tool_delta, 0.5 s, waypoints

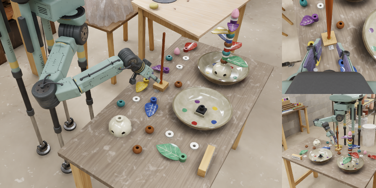R 64 904 1131, 48 77 43, 67 0 -74, 46. Base. Camera 998, 0 67 74, 100 0 0

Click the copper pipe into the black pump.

R539501548 B500500500
